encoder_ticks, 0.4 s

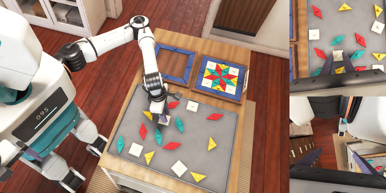R joints 123 51 -69 135 -41 104 -85, 213 -181 226, 0 0 -100, 0 100 0, 128. L joints 91 70 -86 119 -101 89 69, 449 333 53, 24 9 -97, 34 -94 0, 36. Torso joints 314. Base. Camera 599 -67 936, -28 42 -86, 83 56 1
3444,2623,1258,3585,1577,3231,1080,128,3082,2840,1068,3402,895,3056,2833,36,314,0,0,2048

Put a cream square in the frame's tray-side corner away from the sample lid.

3444,2623,1258,3585,1577,3231,1080,128,3062,2842,1059,3404,875,3035,2838,36,313,0,0,2048
